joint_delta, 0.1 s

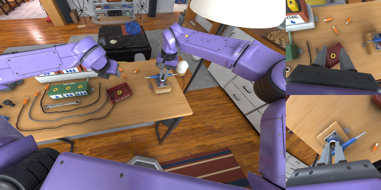R joints 116 12 67 72 89 98 -150, 575 -5 101, 0 0 -100, 14 99 0, 15. L joints 134 64 64 128 58 91 36, 499 242 144, 50 0 -86, -1 -100 0, 40. Torso joints 735. Base. Head 10 54. Camera 142 43 514, 57 8 -82, 17 -99 2

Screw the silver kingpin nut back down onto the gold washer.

R500500499501500500501486 B500500500
